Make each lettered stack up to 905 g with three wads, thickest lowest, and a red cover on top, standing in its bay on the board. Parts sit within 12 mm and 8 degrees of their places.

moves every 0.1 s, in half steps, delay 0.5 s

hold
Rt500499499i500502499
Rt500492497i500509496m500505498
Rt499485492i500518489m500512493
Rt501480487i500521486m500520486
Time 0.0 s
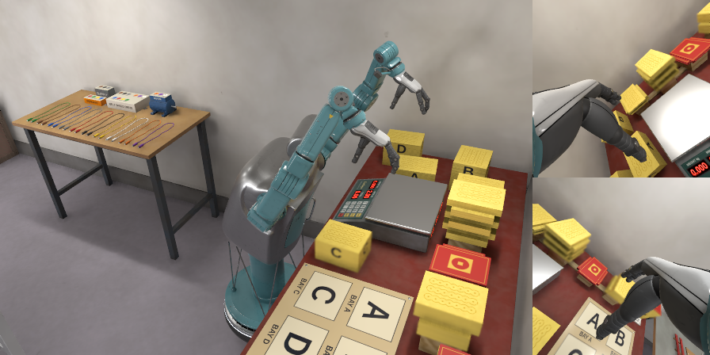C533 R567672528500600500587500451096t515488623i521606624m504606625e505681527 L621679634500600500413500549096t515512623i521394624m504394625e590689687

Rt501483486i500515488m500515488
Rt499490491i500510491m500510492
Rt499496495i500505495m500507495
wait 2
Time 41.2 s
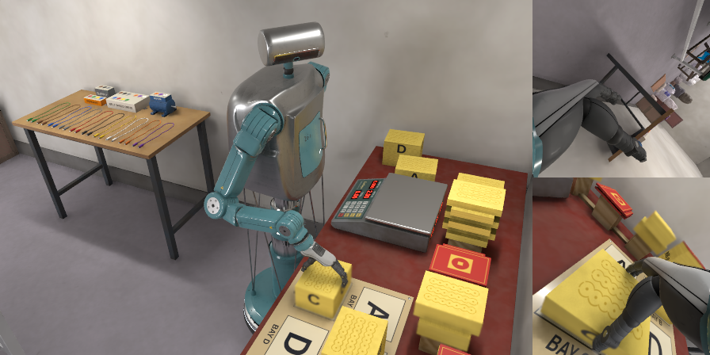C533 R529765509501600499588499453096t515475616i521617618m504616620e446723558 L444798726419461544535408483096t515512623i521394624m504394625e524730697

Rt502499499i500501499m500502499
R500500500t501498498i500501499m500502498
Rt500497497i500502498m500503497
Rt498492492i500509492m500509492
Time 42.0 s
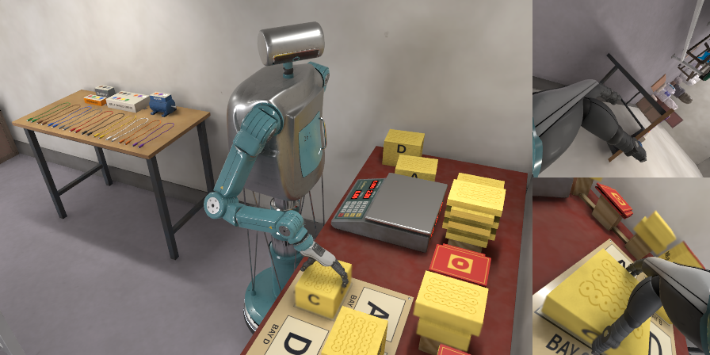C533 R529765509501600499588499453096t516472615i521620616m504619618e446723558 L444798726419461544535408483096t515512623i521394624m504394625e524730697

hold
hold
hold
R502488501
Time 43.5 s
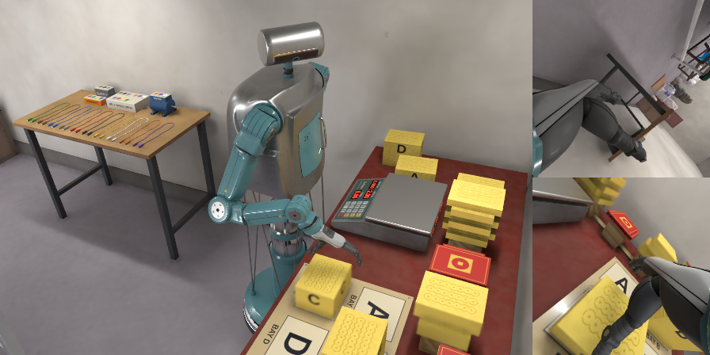C533 R539753518502600499595498468096t515463606i521630607m504630608e452724552 L444798726419461544535408483096t515512623i521394624m504394625e524731697

R564498556502472501500
R554498547500478500500
R535498530501484498500
R515498513
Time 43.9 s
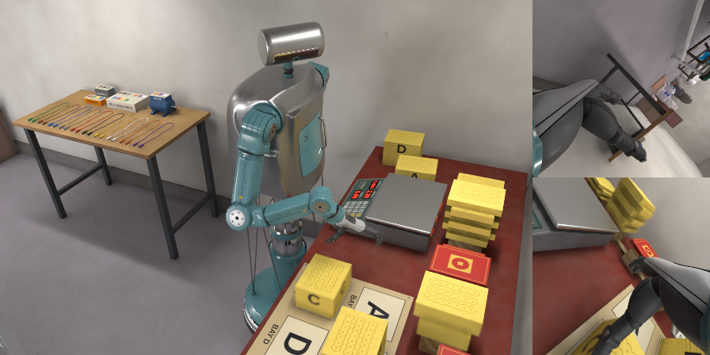C533 R557753534501600499600499494096t515463606i521630607m504630608e467728547 L444798726419461544535408483096t515512623i521394624m504394625e524730697

hold
hold
hold
B501505506
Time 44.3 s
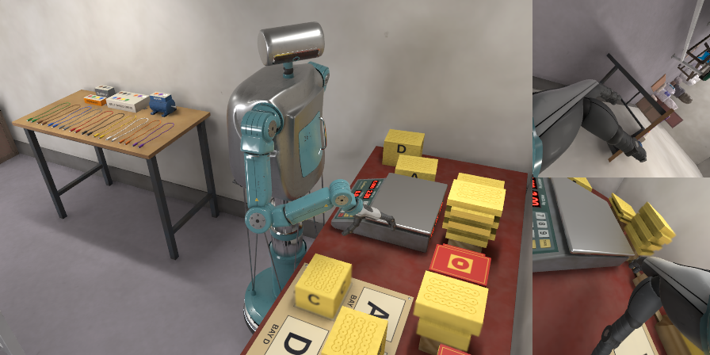C533 R572752546501600500599499515096t515463606i521630607m504630608e481729546 L444798726419461544535408483096t515512623i521394624m504394625e524730697

B502518520
B503534536
B503544546
B503544546
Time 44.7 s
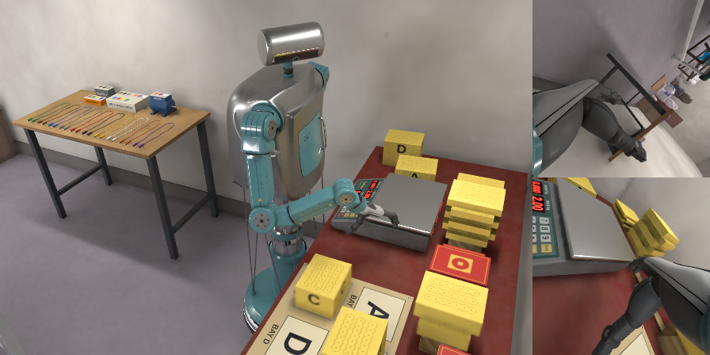C533 R574752548501600500598499518096t515463606i521630607m504630608e483729545 L444798726419461544535408483096t515512623i521394624m504394625e524730697

B503535537
B502519521
B501510511
B504516518
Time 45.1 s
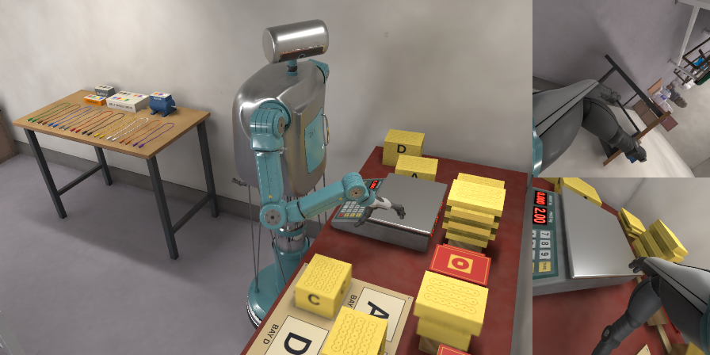C533 R588752566501600500596499528096t515463606i521630607m504630608e498729555 L442798731415461536537408487096t515512623i521394624m504394625e524730710

B508531534
B510542545
B511543546
B509535537
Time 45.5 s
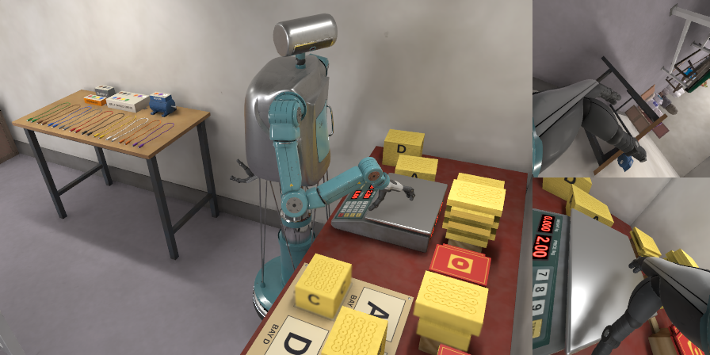C533 R598752582501600500594499535096t515463606i521630607m504630608e510729564 L440798736413461529538408490096t515512623i521394624m504394625e523730721

B505519521
hold
hold
hold
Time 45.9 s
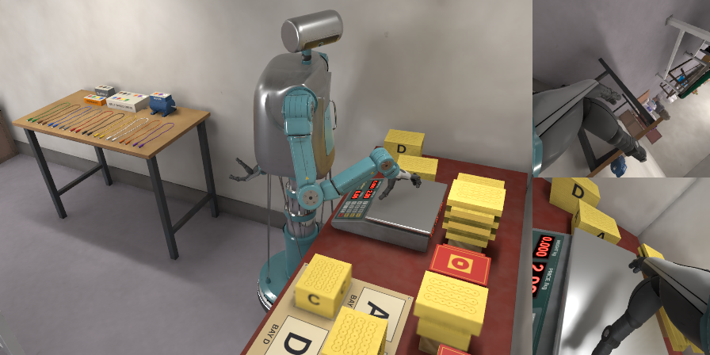C533 R614752608501600500589499546096t515463606i521630607m504630608e528729579 L438798741410461519539408494096t515512623i521394624m504394625e523730736

hold
hold
hold
R502500501500498500500
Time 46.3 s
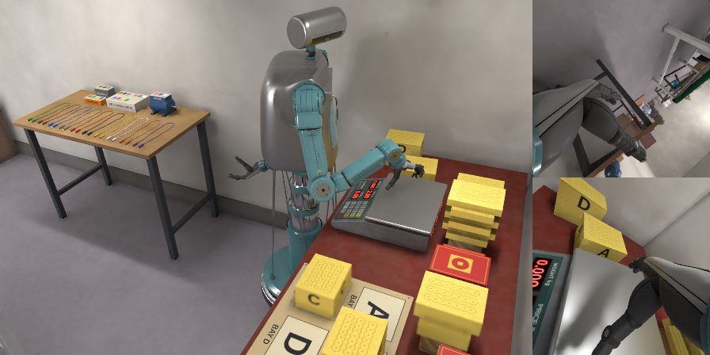C533 R618752615501600501587499549096t515463606i521630607m504630608e534729584 L437798742409461515539408496096t515512623i521394624m504394625e523730740

R513494522500492500500
R525490546500484500500
R538492566500476500500
R546496579500470500500
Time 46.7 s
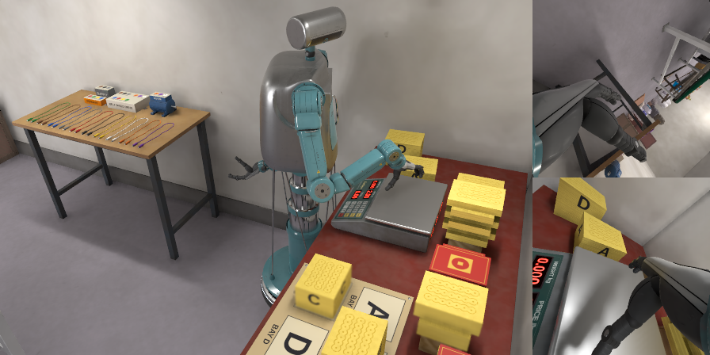C533 R618752615501600501587499549096t515463606i521630607m504630608e533729583 L437798742409461515539408496096t515512623i521394624m504394625e523730740

R550498587500468500500
R550498590500466500500e583474522
R552498591500466500500e589458504
R551500588500468500500e594448501
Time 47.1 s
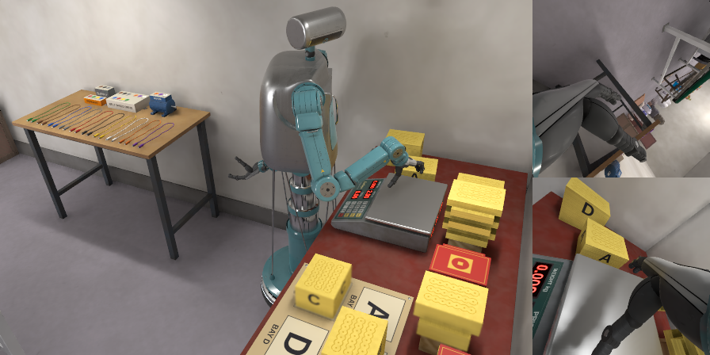C533 R622751621501600501583499556096t515463606i521630607m504630608e538729585 L437798742409461515539408496096t515512623i521394624m504394625e523730740

R550502587503468500500e590444513
R549504584503468500500e579450539
R544514575501472498500
R535526563500478500500
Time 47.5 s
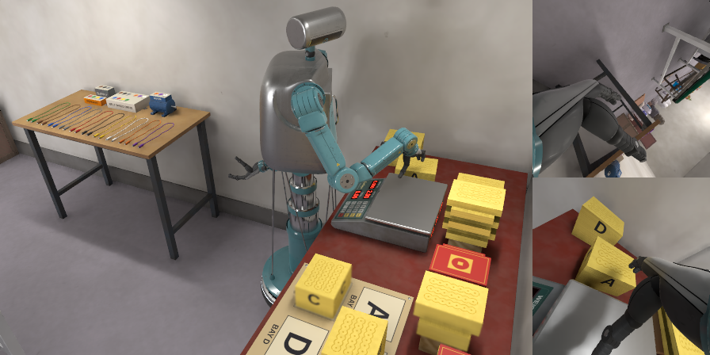C533 R632750640501600500566500575096t515463606i521630607m504630608e555726591 L438798742409461515539408496096t515512623i521394624m504394625e523730740

R523538542500484500500
R514542525501490498500
R506538512
R502528507
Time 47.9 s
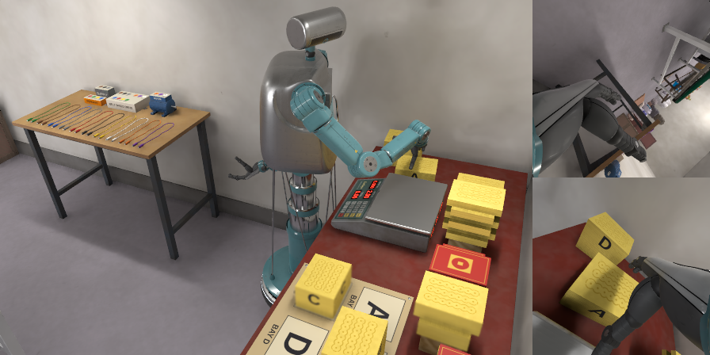C533 R643751658500600500547500588096t515463606i521630607m504630608e574714595 L437798742409461515539408496096t515512623i521394624m504394625e523730740

R502516501500500500500
R500506500
hold
hold
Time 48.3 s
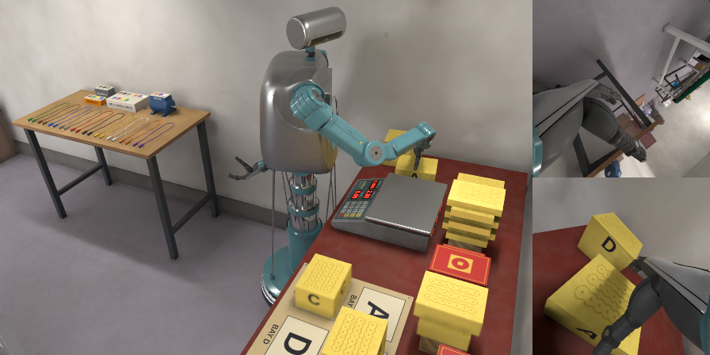C533 R648760667500600501537499593096t515463606i521630607m504630608e580710607 L437798742409461515539408496096t515512623i521394624m504394625e523730740

R500508500t500505506i500493506m500494505
R498516499t500512509i500488509m500489509e501498496
R498516496t500512509i500487510m500488510e501498488
R499510492t500510507i500488509m500488509e501498486
R499506494500502500500t500502503i500497502m500488508
